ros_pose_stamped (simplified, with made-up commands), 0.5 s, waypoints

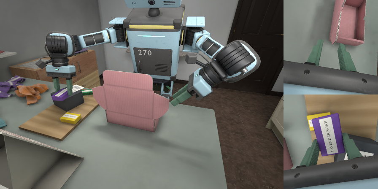R 612 -301 990, 21 2 -98, 12 -99 0, 50. L 620 202 1041, -3 -67 -74, -100 4 1, 34. Base. Camera 1070 211 1305, -83 -25 -49, -28 96 -1
right_pose: {position: {x: 0.6122, y: -0.3005, z: 0.9899}, orientation: {x: -0.993, y: -0.059, z: -0.107, w: 0.005}}
right_gripper: {position: 0.0496}
left_pose: {position: {x: 0.6202, y: 0.2021, z: 1.0406}, orientation: {x: 0.649, y: -0.671, z: 0.245, w: 0.260}}
left_gripper: {position: 0.0338}
base: {forward: 0.0000, left: 0.0000, turn_left: 0.000}

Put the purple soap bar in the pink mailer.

right_pose: {position: {x: 0.5236, y: -0.1418, z: 0.9840}, orientation: {x: -0.995, y: 0.001, z: -0.104, w: 0.000}}
right_gripper: {position: 0.0476}
left_pose: {position: {x: 0.6201, y: 0.2022, z: 1.0405}, orientation: {x: 0.649, y: -0.671, z: 0.245, w: 0.260}}
base: {forward: -0.0001, left: 0.0002, turn_left: 0.000}
